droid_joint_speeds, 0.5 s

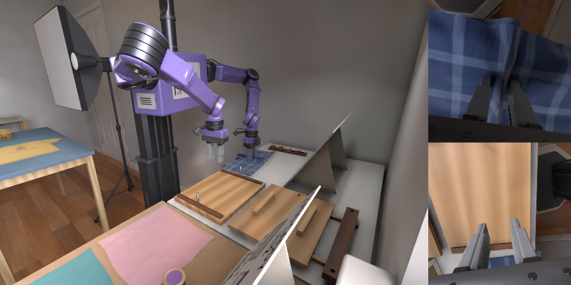R joints 104 34 54 130 -80 -72 29, 321 -95 917, 0 0 -100, -100 7 0, 32. L joints 79 63 54 121 -104 -65 83, 334 248 794, 0 0 -100, 8 100 0, 28. Torso joints 832. Base. Camera 721 -742 1239, -50 80 -32, 85 52 -3

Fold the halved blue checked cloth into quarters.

[0.00, 0.00, 0.00, 0.00, 0.00, 0.00, 0.00, 0.66, 0.00, 0.00, 0.00, -0.01, 0.02, 0.01, -0.02, 0.91, 0.000, 0.000, 0.000, 0.000]
